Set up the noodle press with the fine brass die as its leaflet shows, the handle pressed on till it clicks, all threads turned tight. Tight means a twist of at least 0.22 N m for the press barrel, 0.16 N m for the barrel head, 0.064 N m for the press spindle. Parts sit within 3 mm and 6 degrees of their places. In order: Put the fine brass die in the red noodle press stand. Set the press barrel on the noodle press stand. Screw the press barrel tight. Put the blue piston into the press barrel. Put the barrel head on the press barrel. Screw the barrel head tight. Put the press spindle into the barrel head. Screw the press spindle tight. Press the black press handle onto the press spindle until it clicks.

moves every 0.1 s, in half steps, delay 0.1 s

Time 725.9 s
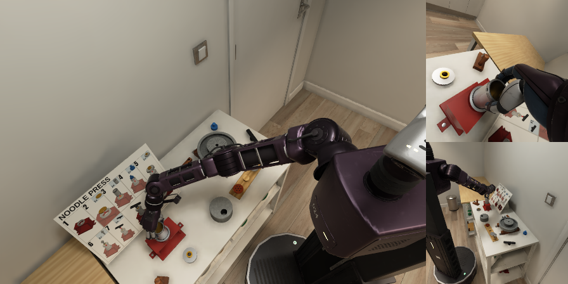C554 R428739328501600501451501413041t512512604i521566605m505566605r492534551l483533546e501681366

R504498498500606502500r500500498l500500498
R504498498500612500500
R502498498500614502500
R502498498500616502500r500501498l500501499
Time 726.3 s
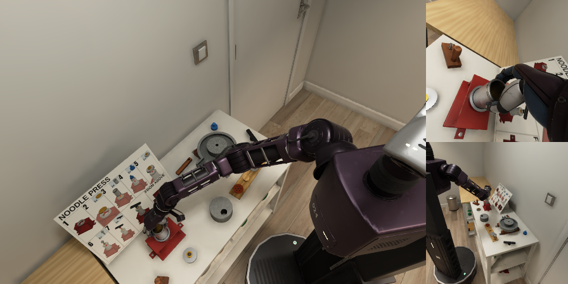C554 R428739328501600500410501457041t512512604i521566605m505566605r492534549l482533544e508687368

R502498498502618502500
R502498498502618500500
R502498498502608500500t502515498i498493499m500492498
R500498498502588500500t500503500i500499500m500499500r500500501
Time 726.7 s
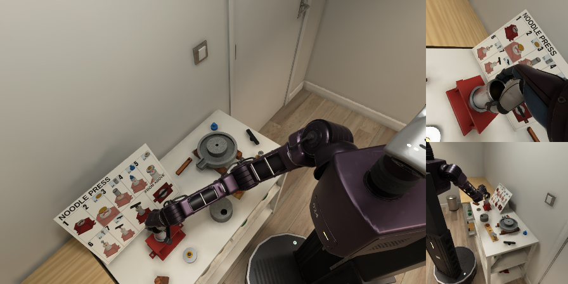C554 R428739328500600499405500531041t512512604i521566605m505566605r492534548l482534543e510693354

R500498498502554500500t500499500i500502500m500502500
R502496498502510500500t500497500i501504500m500504500e500498480
R502498498502466500500t501493500i500508500m500508500r500499501l500500501
R502500500500426500500t501493500i500506500r500500502
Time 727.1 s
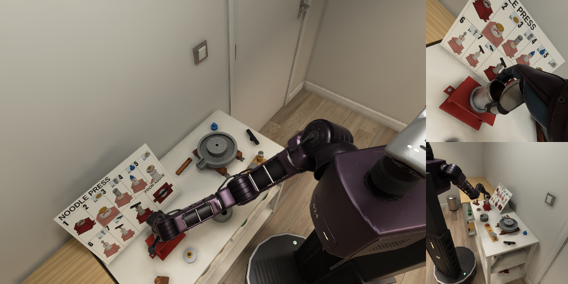C554 R428739328500600500424500565047t512509604i521568605m505568605r492534548l482534543e508692343

R504500500500398500500t501496500i499503500m500503500r499501504l500499504
R504500500500384500500t501500500r499500504l500499503
R504498498500382500500t500502500
R502498498500382500500r500500502l500500501
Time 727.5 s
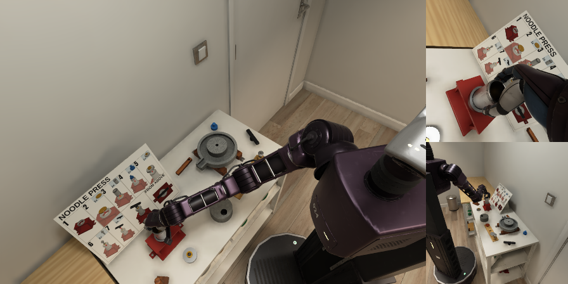C554 R428739328500600500401500512058t513503605i520574605m505574605r492534552l482533547e512694356

R500498498498382500500r500500502l500500501
R500498500498386500500l500500501
R500498502498390500500t500505500i500494500m500495500r500500502l501500503
R500498500498400500500r500500501
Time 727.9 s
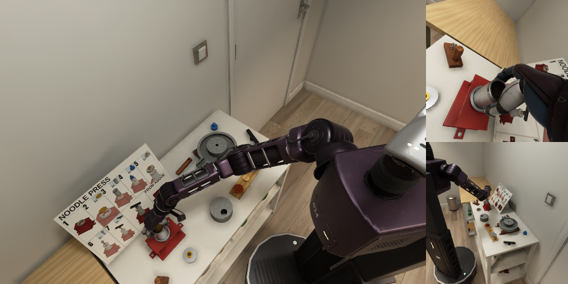C554 R428739328500600501421501439056t513505605i520574605m505574605r491534555l482533548e506686368

R500496498498410500500t500505500i500495500m500495500
R500496496498428500500t500504500i500499500m500495500
R502494496500458500500t500504500i500501500m500495500
Rt500504500m500499500
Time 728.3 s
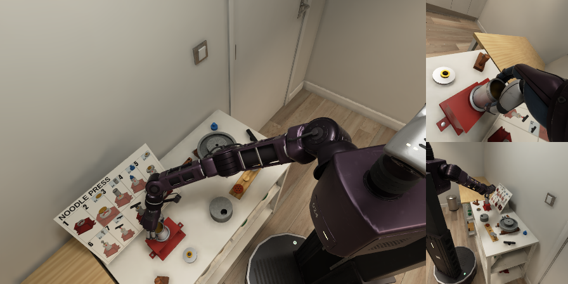C554 R428739328500600500469500405046t513510605i520569605m505568605r491534556l482533550e495676359

Rt500508499i500496500m500497499r500500499l500500499
R504498500500500500500t500517498i499491500m500492498r500500497l500500498
Rt501524495i499487499m500487497
Rm500487496l501500498
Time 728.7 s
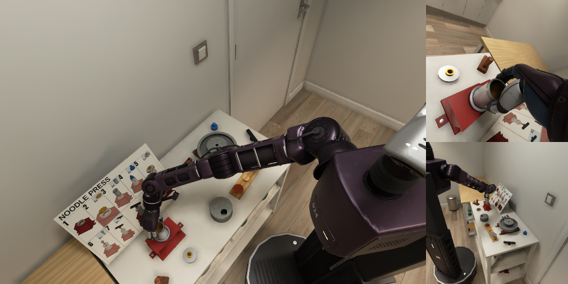C554 R428739328500600500476500403043t513512605i520568605m505567606r491534555l482533549e493674357

R502498498500504500500t501524494i499487498m501485496r500500498l501500498
R502498498502528500500r500500498
R502498498502556500500r500500498l500500498
R504498498500578502500
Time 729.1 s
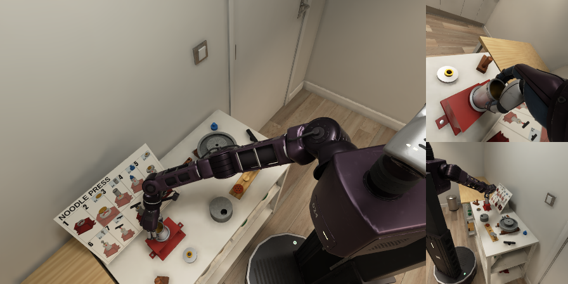C554 R428739328501600500470500405041t513512605i521567605m505566605r492534552l483533547e494675359

R504498500498592502500t503525494m499487496r500500498l500500498
R504498498500604500500
R504498496500612500500
R502498496500616502500r500501498l500501499
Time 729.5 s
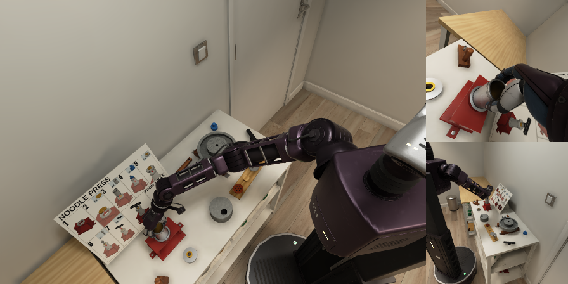C554 R428739328501600501423501436041t512513604i521567605m505566605r492534550l482533545e505684369

R502498496500616502500
R500498498500618502500
R500498498502618500500
R500498498502614500500t502519497i498491499m501490498r500501499l500501499
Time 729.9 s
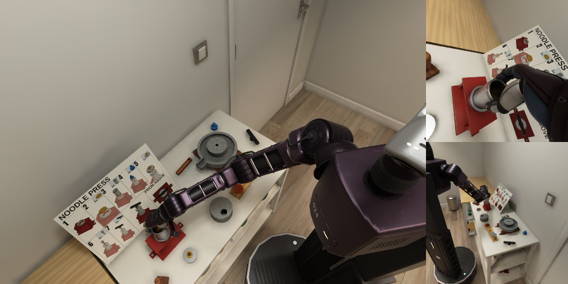C554 R428739328500600499400500507041t512513604i521567605m504566605r492535548l482534544e511692360

R500498498502594500500t501507500i499497500m500497500r500501500l500500499
R500498498502566500500t500499500i500501500m500501500r500499500l500500501
R502498498502522500500t501498500i501504500m499504500r500499500l500499501
R502498498502480498500t501497500i500506500m500506500
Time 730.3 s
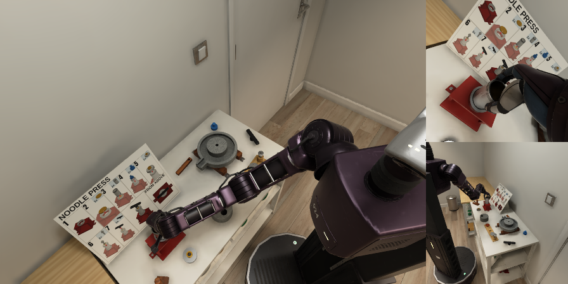C554 R428739328499600499423500564044t511510605i520567605m504566606r492535548l482534543e508692344

R502500500502432498500t501493500i500507500m500508500r500500503l500500502
R502500500500398498500t501495500i499504500m501504500l500500503
R504500500500380500500t500498500r500501504
R504498498500374500500r500500504
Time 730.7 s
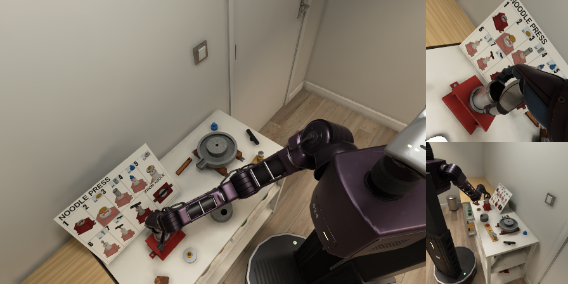C554 R428739328501600500403501525057t512504605i520574605m505574606r492534551l482534546e511693356

R504500498500376500500r500499504l500500501
R502498498498378500500t500504500i500496500m500495500l501499503
R500498500498384500500
R498498502498388500500i500496500m500495500
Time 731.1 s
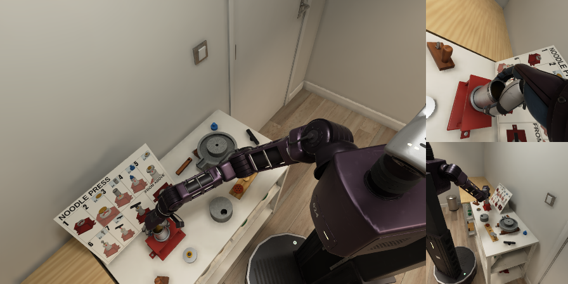C554 R428740328501600501410501456055t512505605i520573605m505573606r492534555l482533548e508688367

R498496500498414500500t500503500i500495500m500495500
R500494496496454500500t500503500i500500499m500499500
Rt500503500i500501500
Rt500500499i500499500m500499500
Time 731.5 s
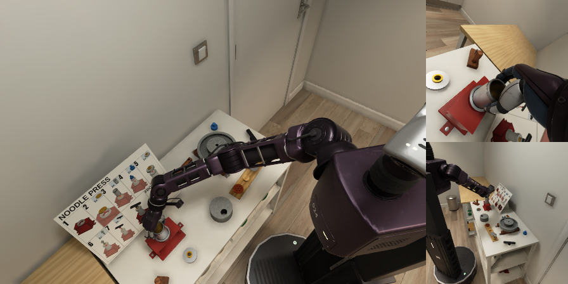C554 R428739328500600500449500414046t512509605i520568605m505568606r492533555l482533550e500680365

Rt501509499i500494500m500494499r500500499l500500499
R502500498500510500500t501518497i499489499m500489497r500500498l500500498
R502500498502544500500t502523495i499487498m500487496r500500497
R504500498502582500500t502523496l501500498
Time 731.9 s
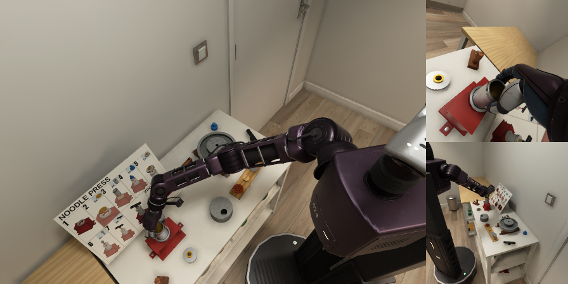C554 R428739328500600500448500415043t512511604i520567605m505567605r492533554l482533549e500680365

R504500498500606500500t502525495i499487498m500487497r500500498l501501498
R504500498498614502500r500500498
R502500498500616502500t503524495r500500498l500500498
R502498498502620502500
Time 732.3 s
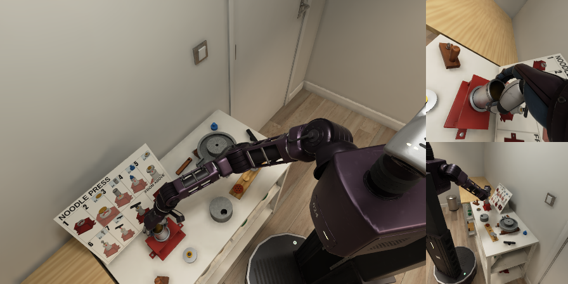C554 R428739328501600500408501460042t511512604i521566605m505566605r492533551l483533546e508687368

R502498498502622500500t504524495r500500498l500500498
R502500498502622500500t503521496i498489498m499488497
R502498498502602502500t501509499i499496500m500495499r500500499l500501500
R502498496502576502500t499500500i500501500m500501500r500500501l500500501
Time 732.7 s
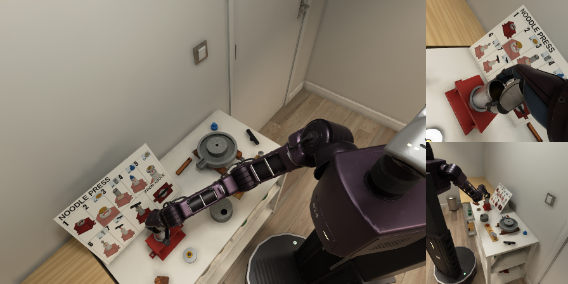C554 R428739328501600499407501537042t512511604i520566605m505566605r492533549l482533544e510693352

R502498498502530500500t499498500i501503500m501503500
R502498498502490500500t500496500i500505500m500505500
R502500500500442500500t502493500i500507500m500507500r500500502l500500501
R502500500500404500500t502495500i499505500m500505500r500500503l500500503
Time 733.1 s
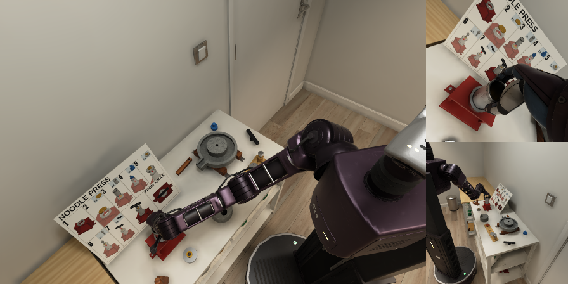C554 R428739328500600500421500561048t511508604i521569605m506569605r492533550l482533545e508692345

R502498500500382500500t501498500
R502498498500374500500r499501503l500500503
R502498498500378500500t500501500
R502498498498382500500t500502500i500498500m500499500r500500502l500500502
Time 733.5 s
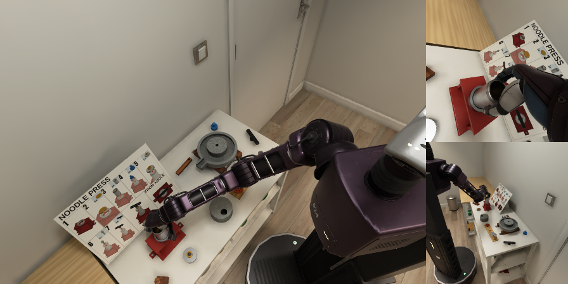C554 R428739328501600501400501495057t512504604i520574605m506574605r492534553l482533548e511692361

R500498500498384500500t500505500i500495500m500495500
R500498502498388500500t500505500i500495500r500500501
R498494500498406502500t500505500i500495500m500495500
R500494496496442502500t500505500i500499500m500499500
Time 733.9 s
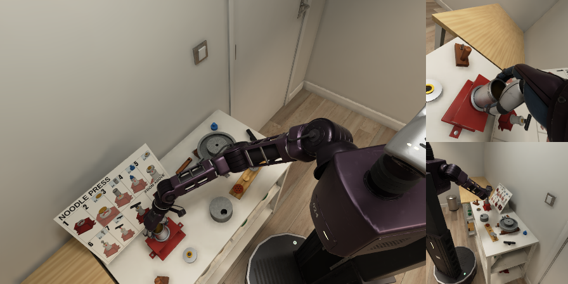C554 R428740328500600501438501422049t513509604i520570605m506570605r492534555l482533550e501681367

Rt500504500
Rt500502500i500498500m500498500
Rt501511499i500493500m500493499r500500498l500500498
R500498498500502500500t501520496i499489499m499489497
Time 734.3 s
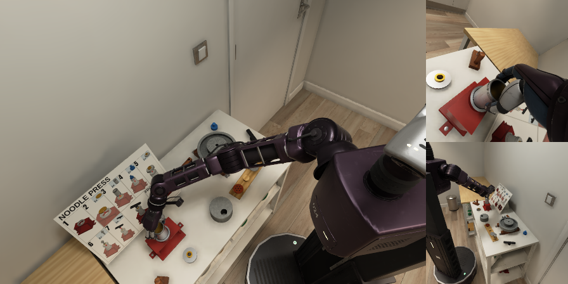C554 R428739328500600500452500412046t513511605i520569605m506569605r492534556l482533550e500680365

R500498500502532498500t502524495i499488498m499488497r500500497l501500498
R502500500502570498500t502525494i499487498m499487497l501501498
R504498498502598500500i499487498m500488497r500500498
R504498498500608502500r500500498l500500498
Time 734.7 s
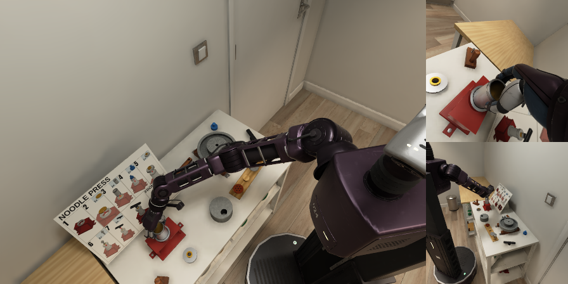C554 R428740328501600501435501424042t513513604i520567605m505566605r492534553l482533548e502682368

R502498498500614502500r500500498l500500498
R500498498500618502500
R500498498500620502500r500500498l500500498
R500498498500624502500
